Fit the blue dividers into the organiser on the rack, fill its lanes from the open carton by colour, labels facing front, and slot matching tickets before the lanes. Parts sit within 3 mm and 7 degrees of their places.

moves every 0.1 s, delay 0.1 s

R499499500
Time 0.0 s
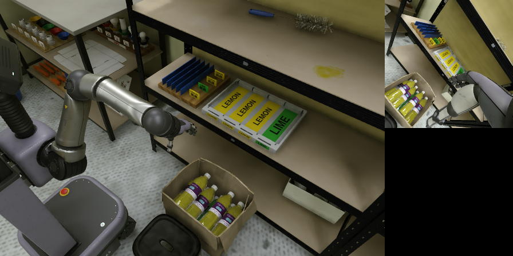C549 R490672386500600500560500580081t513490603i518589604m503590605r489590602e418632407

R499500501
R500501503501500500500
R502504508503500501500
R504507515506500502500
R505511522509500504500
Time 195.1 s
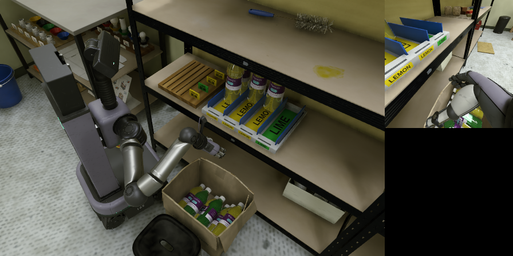C549 R525740432516572567578532447081t513489603i518589604m504589605r490590602e447733371

R486556461488492519500
R485558464486492519500e486493498
R484559467485492518500e491490499
R483560468485492518500
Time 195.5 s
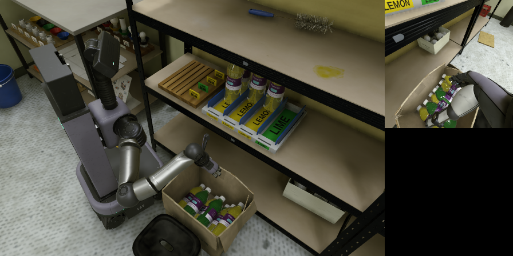C549 R519761417491583556575543449081t513489603i518589604m504589605r490590602e440732370

R483558470485492517500
R485551475487493515500
R488540480489494512500
R492525488
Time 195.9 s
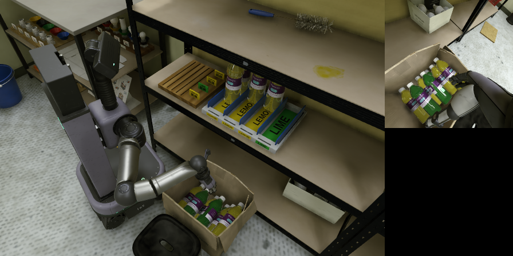C549 R514777409474586543571547448081t513489603i518589604m504589605r490590602e439730370

hold
hold
R500501500499500501500
R500500500
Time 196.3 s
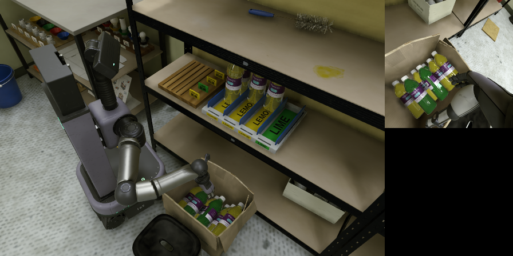C549 R513782407469587539570548448081t513489603i518589604m504589605r490590602e440729370

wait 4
R501499501
hold
hold
hold
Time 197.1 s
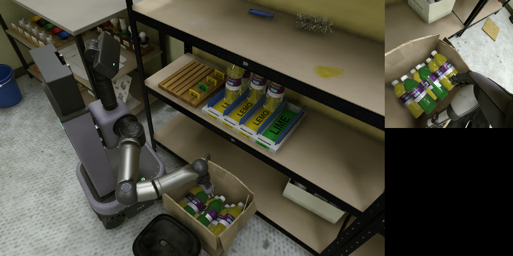C549 R513782407468587538570549448081t513489603i518589604m504589605r490590602e441729370

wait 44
R505504502498500496500t499508502i500495502m500497500r500497500
R511510504496500492500t499518502i500484502m500489500r500488500
R519519507493500487500i500484501m500488500
R525525509490500483500t500512500m500488500r500489500
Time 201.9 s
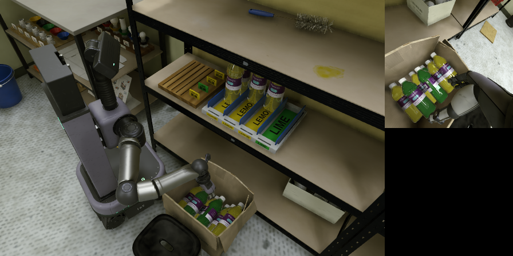C549 R515784407473589536572544447068t512500605i518579606m504583605r490583602e441729370

R529530511488500480500t500503500i500493499m500488500r500489500
R531531512488500478500t500504500m500495500r500495500
R531531513488499477500m500495500r500495500
R531531513488499477500t500505500m500501500r500497500
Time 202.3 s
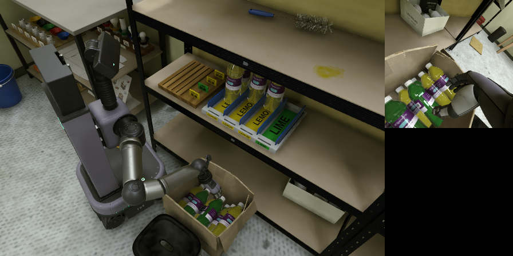C549 R525793410493597524579521442050t512508605i518569605m504571605r490572602e446730371

R530532512488499477500t501514498i500493499m500497499
R531533511488499478500t500503500i500497500m500498500
R531534511488499478500t500497500i500501500
R532535510488499477500
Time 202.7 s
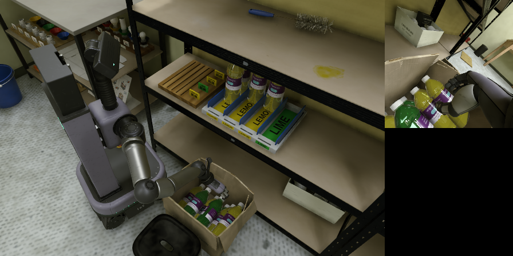C549 R536804413516598511581493442038t513516604i518565605m504569605r490569602e457731373

R532537509488498477500e560504532
R533539507488497477500e564505541
R534542505488495477500e567509552
R534544503489494478500e560519558
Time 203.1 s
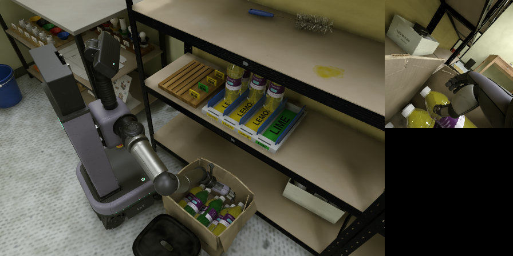C549 R547816415540592499577466446046t512510605i518568605m504569605r490569602e475733382

R530539501491493481500
R523532501493494485500
R514520502496496490500
hold
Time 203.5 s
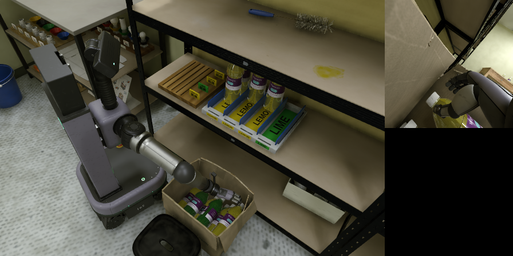C549 R557830415559581493571445457046t512510605i518568605m504569605r490569602e493741402

hold
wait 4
R500499499
R499499499
hold
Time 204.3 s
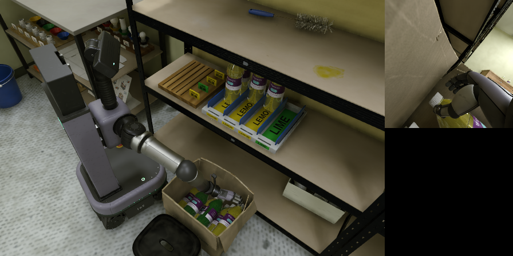C549 R558830415560580493570443457046t512510605i518568605m504569605r490569602e494742403

hold
hold
R504507496499501498500
R509515493498501496500
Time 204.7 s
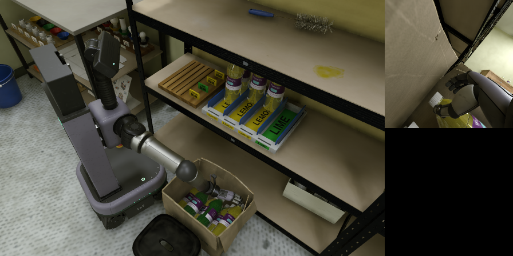C549 R558831414560579493570443457046t512510605i518568605m504569605r490569602e494742404

R511520492498501495500
R511519492
R509517493499500498500
R508515493
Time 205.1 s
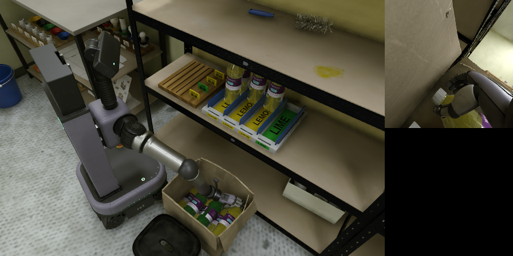C549 R561836412563577491567439458046t512510605i518568605m504569605r490569602e495748409

R506510495
hold
hold
Rt500504500i500496500m500496500r500496500
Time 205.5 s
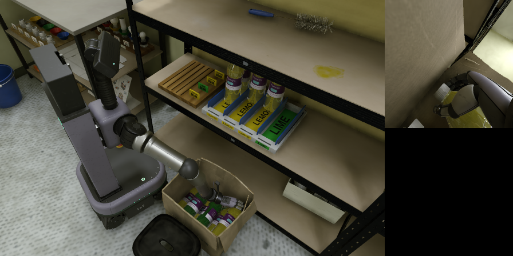C549 R563840410564576491567439458046t512510605i518568605m504569605r490569602e496752412

Rt500512500i500488500m500488500r500488500
Ri500488500m500488500r500488500
Rt500511500i500490500m500489500r500494500
Rt501505498i500498499m500501499r500497499
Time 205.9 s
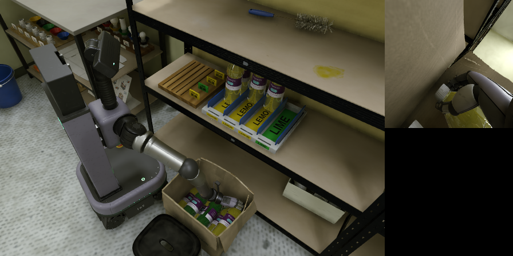C549 R563839410564576491567439458028t512518605i518560606m504557606r490562603e496752412

Rt502517495i500493498m500500498r500495498
Rt503528489i499486495m500497497r500494498
Ri499485496m500495498
Rt503528490i499481495m500492498r500494499
